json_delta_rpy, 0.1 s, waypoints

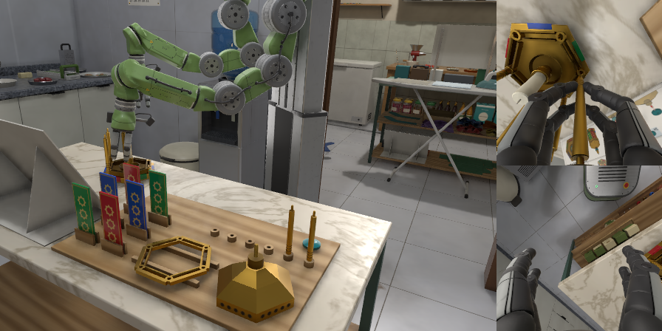R 451 -285 1001, 0 0 -100, 0 100 0, 126, tips 18 -74 147, 18 74 147, -18 74 147, -18 -74 147. L 588 108 911, 17 -3 -99, 21 98 0, 5, tips 18 12 145, 18 -9 146, -18 -5 145, -18 5 145. Base. Camera 716 1288 1315, -41 -84 -35, -90 43 3

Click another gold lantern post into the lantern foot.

{"right": {"position": {"x": 0.2, "y": 0.2, "z": -0.1}}, "left": {"position": {"x": -0.1, "y": 0.0, "z": 0.1}, "rotation": {"roll": -0.4, "pitch": -0.5, "yaw": -0.6}, "grip": 0.00, "thumb": {"thumb_x": 0.0, "thumb_y": -13.1, "thumb_z": -6.0}, "index": {"index_x": -1.0, "index_y": 21.0, "index_z": -9.9}, "middle": {"middle_x": 0.0, "middle_y": 18.1, "middle_z": -10.0}, "ring": {"ring_x": 0.0, "ring_y": -18.1, "ring_z": -10.1}}, "base": {"forward": 0.0, "left": 0.1, "turn_left": 0.0}}
